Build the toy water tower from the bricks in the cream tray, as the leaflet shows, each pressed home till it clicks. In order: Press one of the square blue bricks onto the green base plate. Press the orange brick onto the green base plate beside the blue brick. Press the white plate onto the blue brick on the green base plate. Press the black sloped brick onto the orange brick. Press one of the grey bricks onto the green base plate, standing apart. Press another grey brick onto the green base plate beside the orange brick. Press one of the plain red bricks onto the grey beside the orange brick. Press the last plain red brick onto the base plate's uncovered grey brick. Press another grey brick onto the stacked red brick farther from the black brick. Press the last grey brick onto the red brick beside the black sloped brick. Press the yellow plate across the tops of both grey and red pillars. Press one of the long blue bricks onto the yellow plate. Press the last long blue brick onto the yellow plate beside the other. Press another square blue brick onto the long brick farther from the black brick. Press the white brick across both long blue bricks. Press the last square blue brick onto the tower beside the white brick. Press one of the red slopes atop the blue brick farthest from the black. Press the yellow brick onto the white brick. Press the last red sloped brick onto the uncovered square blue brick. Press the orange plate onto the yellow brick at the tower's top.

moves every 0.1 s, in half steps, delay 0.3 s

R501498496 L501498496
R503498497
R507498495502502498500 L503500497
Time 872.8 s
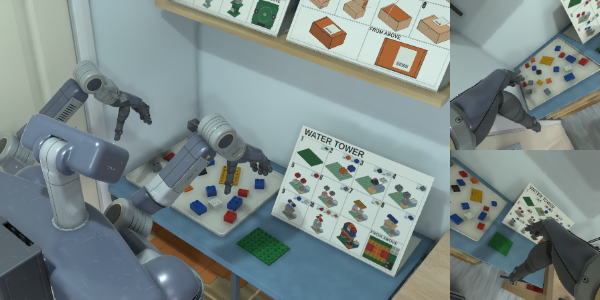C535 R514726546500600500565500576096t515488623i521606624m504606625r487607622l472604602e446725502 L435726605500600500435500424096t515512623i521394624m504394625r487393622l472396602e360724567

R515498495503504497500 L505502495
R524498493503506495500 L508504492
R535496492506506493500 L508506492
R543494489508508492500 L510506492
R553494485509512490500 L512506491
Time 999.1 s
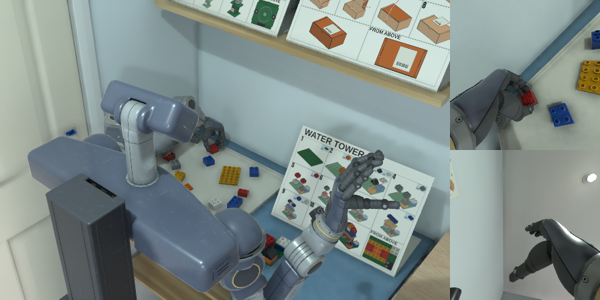C535 R581672476591458493460410516096t515488623i521606624m504606625r487607622l472604602e525790479 L491797685500600500422500438025t515474624i524434625m505434625r490460561l479461555e424732609

L521458417500498500500e449450497
Re498500500 L524466403500496500500e460442497
L527474398498496500500r500499498l500499499e476446497
L530478396498496500500e485448494
L528482394498496500500e495450495
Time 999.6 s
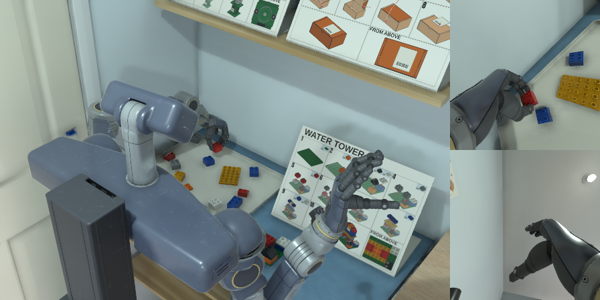C535 R581671476591458493460410516096t515488623i521606624m504606625r487607622l472604602e526790480 L495787670500600501423500436025t515474624i524434625m505434625r490459558l479460552e413722609

L528484396498496500500r499498499l500499499
L530488396498496500500
L530490394498496500500
L528492396500494500500e528478502
L528492396500494500500e536482504
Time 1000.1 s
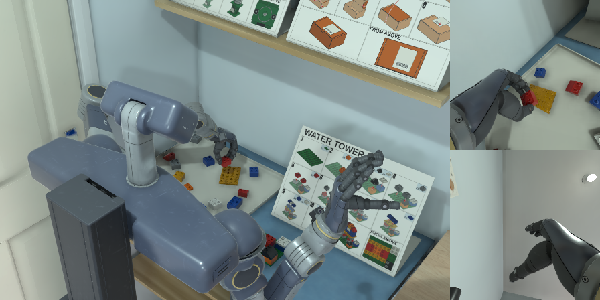C535 R581672476591458493460410516096t515488623i521606624m504606625r487607622l472604602e526790480 L503782642500600500425500433025t515474624i524434625m505434625r490458556l478459551e409708607

L528496396e542492505
L528498396498496500500e550500505
L528502396e563506504
L530504396500496500500e569510505
L528506396500496500500e582514500
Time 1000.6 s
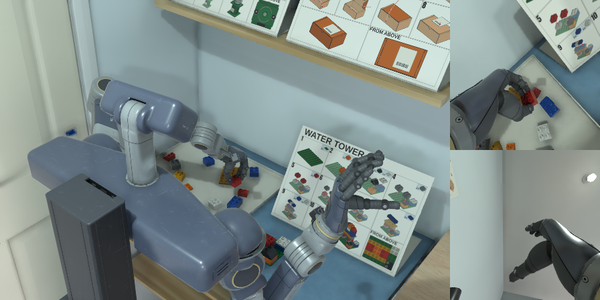C535 R581672476591458493460410516096t515488623i521606624m504606625r487607622l472604602e525790479 L511780613500600500428500430025t515474624i524434625m505434625r490457556l478458551e417703608

L527510398500496502500e587518497
L523514407500496502500e584520492
L520516420498496500500e574522488
L516520440500496500500e562522488
L510522455e550520487
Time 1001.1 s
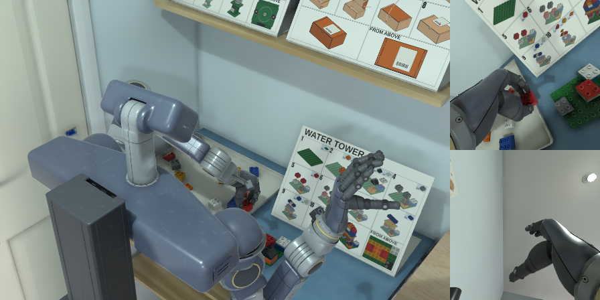C535 R581672476591459493460410516096t515488623i521606624m504606625r487607622l472604602e525790479 L519782585500600500431500428025t515474624i524434625m505434625r490457556l478458551e437705609

L504522472500498500500e528518494
L501520488e513516499
L499514494e506510499
L498508498
hold
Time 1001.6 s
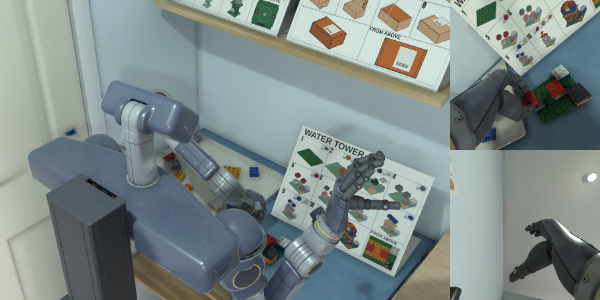C535 R581672476591459493460410516096t515488623i521606624m504606625r487607622l472604602e525790479 L522788572500600500433500426025t515474624i524434625m505434625r490457556l478458551e452711606

L500500500
hold
hold
hold
hold
hold
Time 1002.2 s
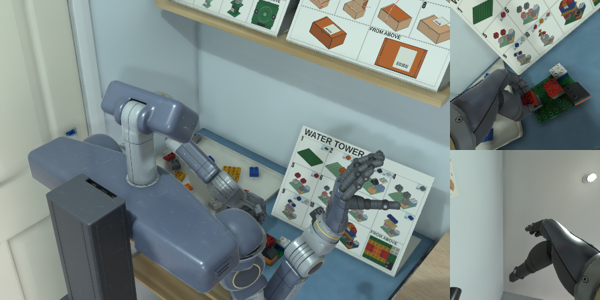C535 R581672476591459493460410516096t515488623i521606624m504606625r487607622l472604602e525790479 L523790572500600500433500426025t515474624i524434625m505434625r490457556l478458551e453713605

L496500501
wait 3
L498502498
L497504497500498500500
L497506497
L498508498t503463484i497520493m500518492
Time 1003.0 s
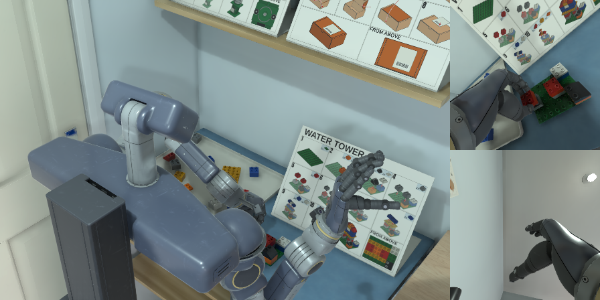C535 R581672476591459493460410516096t515488623i521606624m504606625r487607622l472604602e525790479 L522790572500600500433500426025t515474624i524434625m505434625r490457556l478458551e453713605

L498506500
L496502501
L496502499
L497502497
L499502496
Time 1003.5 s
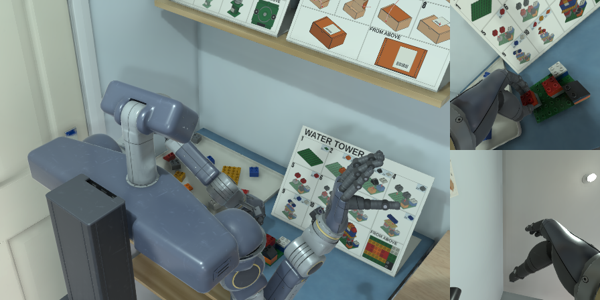C535 R581672476591459493460410516096t515488623i521606624m504606625r487607622l472604602e525790479 L522791572500600500434500425025t515474624i524434625m506434625r490457556l478458551e453714605

L500502498
L500502500
L500504502
L500512502
L498522500
L496520499
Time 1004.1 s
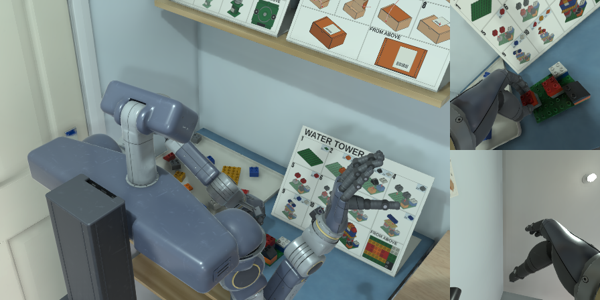C535 R581672476591459493460410516096t515488623i521606624m504606625r487607622l472604602e525790479 L522791572500600500434500425025t514474624i524434625m506434625r490457556l478458551e454714605

L496516499t505463485i498518494m499518492
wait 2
L496518499
L496520499e504504499
hold
L496518499
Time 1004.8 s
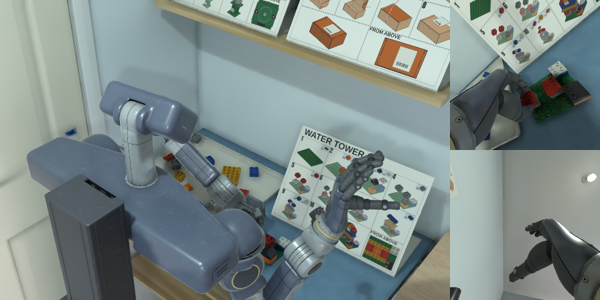C535 R581672476591458493460410516096t515488623i521606624m504606625r487607622l472604602e525790479 L522793572500600500434501425025t514475624i524435625m506435625r490457556l478458551e453715605

L496508499
L496500499t504471490i498514496m500514495
L497500497t501490498i499505499m500505499
L497500497t500501500i500499500m499500500
Lt499502500i500498500m499498500
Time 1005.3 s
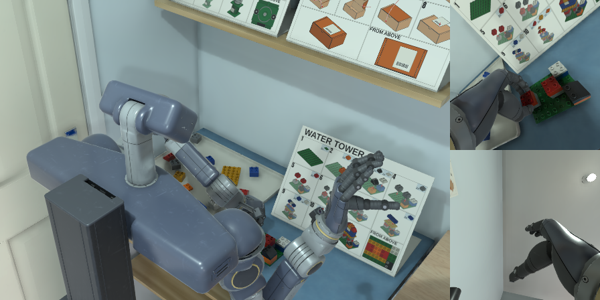C535 R581672476591459493460410516096t515488623i521606624m504606625r487607622l472604602e525790479 L522792572500600500434500425025t514475624i524435625m506435625r490457556l478458551e454715605

Lt500503500i500497500m500497500
Lt500503500i500496500m500496500
Lt500503500i500495500m500495500r500502504l500502504
Lt501501500i500497500m500497500r500501504l500501503
Lr500502507l501502506
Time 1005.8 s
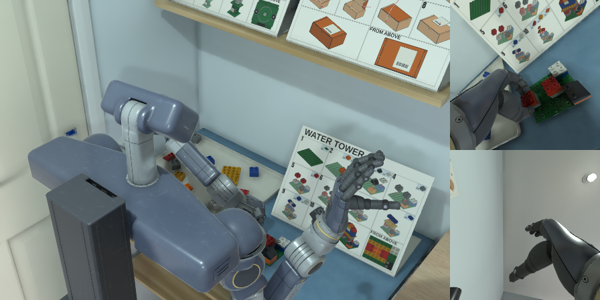C535 R581672476591459493460410516096t515488623i521606624m504606625r487607622l472604602e525790479 L522792572500600500434500425031t514478624i524432625m506432625r490457556l478458551e454715605

Ll501500503
Lt500499500r500500503l500500503
Lr500500502l500500502
Lr500500502
L498498500
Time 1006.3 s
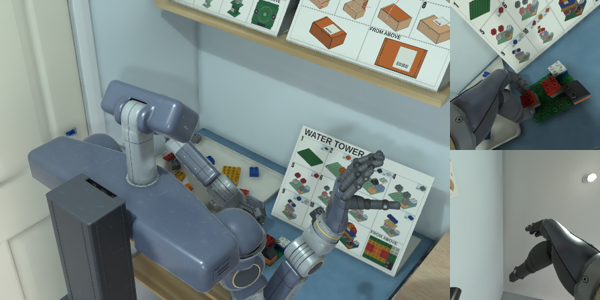C535 R581672476591459493460410516096t515488623i521606624m504606625r487607622l472604602e525790479 L522792571500600500434500425037t515480624i524428625m506428625r490460563l478460556e454715605

L498490500r500500502l501500501
L498480500
L498468500
L495460503500498500500t500502500i500498500m500497500e492472500
L486460517500490500500e481470504
L474466533500482500500m500498500e467478509
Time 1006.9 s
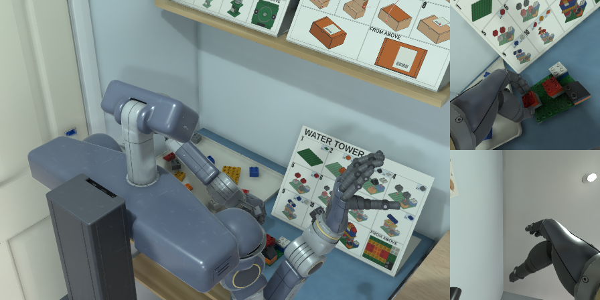C535 R581672476591459493460410516096t515488623i521606624m504606625r487607622l472604602e525790479 L522790572500600500434500425036t515479624i524428625m506428625r490459566l479460559e453713605

L462474549500472500500e459482511
L456478560500462500500e459486509
L453484563500454500500e461490508
L450488565500448500500e468494505
L450492565500446500500e470500505
